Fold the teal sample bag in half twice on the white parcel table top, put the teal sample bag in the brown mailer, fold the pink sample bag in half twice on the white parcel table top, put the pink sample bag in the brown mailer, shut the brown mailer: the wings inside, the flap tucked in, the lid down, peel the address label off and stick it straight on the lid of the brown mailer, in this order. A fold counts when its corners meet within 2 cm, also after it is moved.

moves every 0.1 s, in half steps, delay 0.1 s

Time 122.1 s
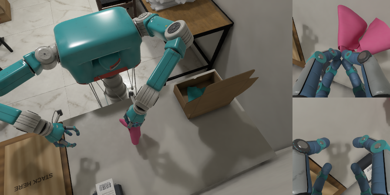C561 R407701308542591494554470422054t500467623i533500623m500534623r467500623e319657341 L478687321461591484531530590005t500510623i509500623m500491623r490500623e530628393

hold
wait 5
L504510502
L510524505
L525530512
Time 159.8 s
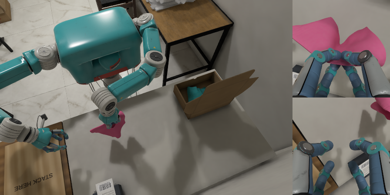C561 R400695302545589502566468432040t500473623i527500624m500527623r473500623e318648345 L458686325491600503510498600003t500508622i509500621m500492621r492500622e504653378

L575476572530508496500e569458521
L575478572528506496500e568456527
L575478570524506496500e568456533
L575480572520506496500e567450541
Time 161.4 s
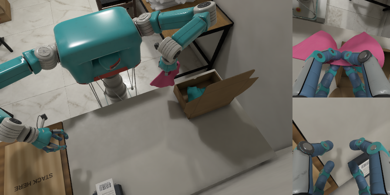C561 R400695302545589502566468432040t500473623i527500624m500527623r473500623e318648345 L524674389504596529518471594003t500508622i509500621m500492622r492500622e563631429

L584500559496502498500
L586506553494502498500
L586510551496502498500
L591514547496502500500
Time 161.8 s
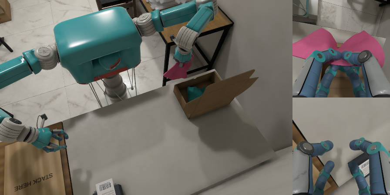C561 R400695302545589502566468432040t500473623i527500624m500527623r473500623e318648345 L543675401506597525519474595003t500508622i509500621m500492621r492500622e569634450

L589514543494504500500
L571512536
L550506526496502498500
L527502512
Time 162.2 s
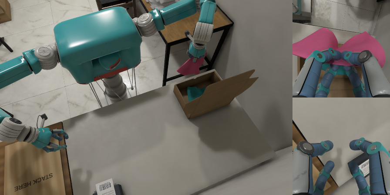C561 R400695302545589502566468432040t500473623i527500624m500527623r473500623e318648345 L560679410506597522521477595003t500508622i509500621m500492621r492500621e570638467

hold
hold
L498498502
hold
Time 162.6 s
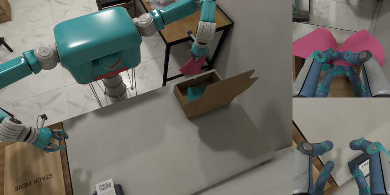C561 R400695302545589502566468432040t500473623i527500624m500527623r473500623e318648345 L562679411507598521521478595003t500508622i509500621m500492621r492500621e569638470

hold
hold
hold
hold
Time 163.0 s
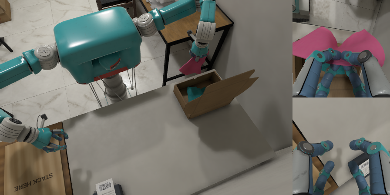C561 R400695302545589502566468432040t500473623i527500624m500527623r473500623e318648345 L562679411507598521521478595003t500508622i509500621m500492621r492500621e569638470

hold
hold
hold
L502514502498500502500
L508534503496502506500
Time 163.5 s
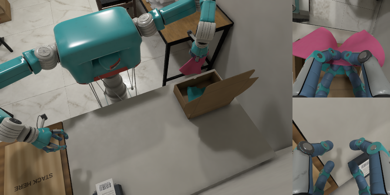C561 R400695302545589502566468432040t500473623i527500624m500527623r473500623e318648345 L562679411507598521521478595003t500508622i509500621m500492621r492500621e569638470

L514554503493502508500
L516564501491502509500
L519558487493504509500
L522546472493506508500
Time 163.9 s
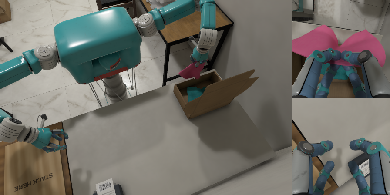C561 R400695302545589502566468432040t500473623i527500624m500527623r473500623e318648345 L565692411501599516523484596003t500508622i509500621m500492621r492500621e569640474

L525534458496506506500
L526526452496504506500e509504457
L526522450496504506500
L524520452496504504500
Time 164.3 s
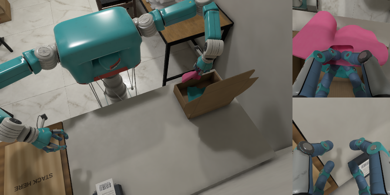C561 R400695302545589502566468432040t500473623i527500624m500527623r473500623e318648345 L571700401497599512528489595003t500508622i509500621m500491621r492500621e571642467

L522524456496504504500
L521526458494504504500
L519526457494504504500
L519526459494504502500
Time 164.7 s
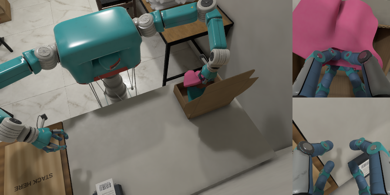C561 R400695302545589502566468432040t500473623i527500624m500527623r473500623e318648345 L576705390494599509531493595003t500508622i509500621m500491621r492500621e573645458

L517526461494504502500
L517528463494504502500
L515530465494504504500
L515534467492504503500
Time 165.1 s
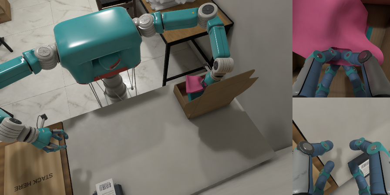C561 R400695302545589502566468432040t500473623i527500624m500527623r473500623e318648345 L581713380492600505534498594004t500508622i509500621m500491621r492500621e573649448

L512534469492504501500
L510534475492504501500e500514478
L510534479492504501500e499512482
L507534483492502501500
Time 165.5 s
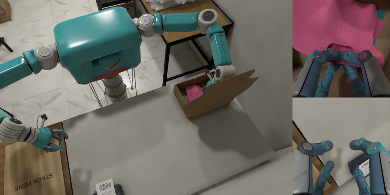C561 R400695302545589502566468432040t500473623i527500624m500527623r473500623e318648345 L583721374491600499537504593004t500508622i509500621m500491621r492500621e573653443

L505528488494502502500
L503518492
L500506496
hold
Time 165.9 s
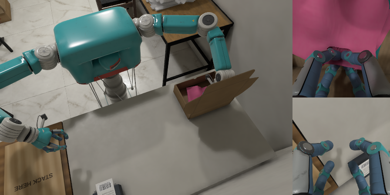C561 R400695302545589502566468432040t500473623i527500624m500527623r473500623e318648345 L584726372490599497538507592004t500508622i509500621m500491621r492500621e574655442

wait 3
L500496502t500493496i490500494m500511494r511500494
L500494502t500502499i500500498m500501498r500500498
Lt500512501i511500501m500489501r489500501
L500494500t500514502i515500502m500485502r485500502
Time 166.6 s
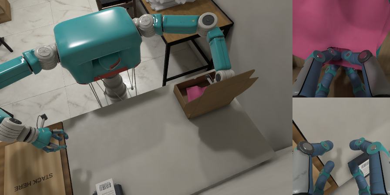C561 R400695302545589502566468432040t500473623i527500624m500527623r473500623e318648345 L584726372490599497538507592005t500509622i509500621m500491621r492500621e574655442

Lt500513501i514500502m500485502r485500502
L500494502t500506500i508500501m500492501r492500501
Lt500502500
L498494502498500500500i501500500
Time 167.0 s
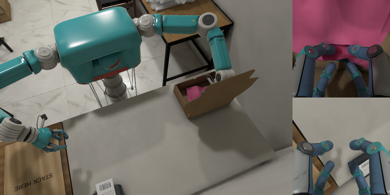C561 R400695302545589502566468432040t500473623i527500624m500527623r473500623e318648345 L584725372490599497538507592034t500524623i523500623m500476623r477500623e574655442

L498484504
L499470508498500500500
L497454510494500502500
L495440518492500503500
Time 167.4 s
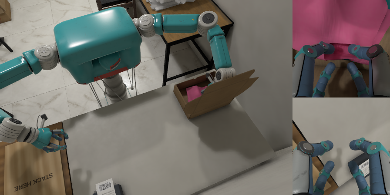C561 R400695302545589502566468432040t500473623i527500624m500527623r473500623e318648345 L584722372490599495538508592034t500524623i524500623m500476623r477500623e574654444

L491430535493502508500
L486426553493502509500
L478434571495502514500
L475446582499502516500
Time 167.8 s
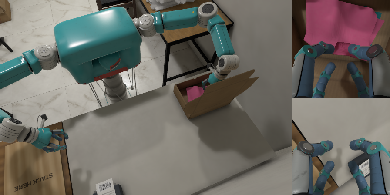C561 R400695302545589502566468432040t500473623i527500624m500527623r473500623e318648345 L581706381484598489538516591034t500524623i524500623m500476623r477500623e573647459

L480462575501502514500
L486476555503500512500
L492488527
L497496510
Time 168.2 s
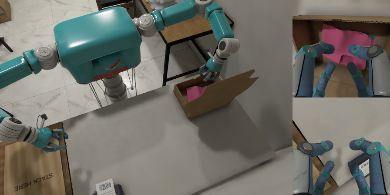C561 R400695302545589502566468432040t500473623i527500624m500527623r473500623e318648345 L577700395475596489537520591034t500524623i524500623m500476623r477500623e571644469

hold
hold
L500498500
hold
L500498500
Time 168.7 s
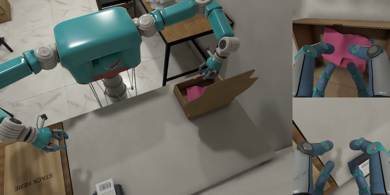C561 R400695302545589502566468432040t500473623i527500624m500527623r473500623e318648345 L577699396474596490537519591034t500524623i524500623m500476623r477500623e571644470

L500498500
hold
L500498500
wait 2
L510508497t500507500i507500500m500493500r493500500
L521520492498502500500
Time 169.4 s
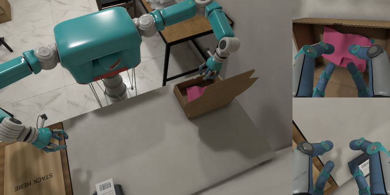C561 R400695302545589502566468432040t500473623i527500624m500527623r473500623e318648345 L577700395474596490537519591035t500524623i524500623m500476623r476500623e571644470

L531534484496502500500r494500500
L538538481496500498500
L533534485496500498500e506510476
L525524488e503506482
